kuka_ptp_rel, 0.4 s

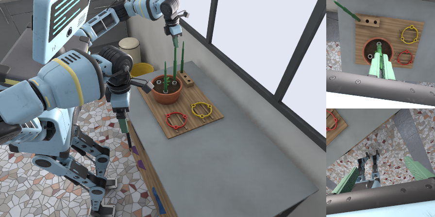R joints 10 138 36 117 141 -84 44, 345 -260 435, 0 0 -100, 0 -100 0, 110. L joints 129 44 -91 83 94 -98 54, 570 300 357, 17 5 -98, 26 -97 0, 7. Torso joints 460. Base. Camera 444 -769 986, 3 69 -72, 100 -6 -1

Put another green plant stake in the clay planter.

L: PTP_REL {A1 -1.38, A2 0.59, A3 -0.14, A4 1.38, A5 -0.79, A6 1.26, A7 0.74}
L: GRIP(0.0)
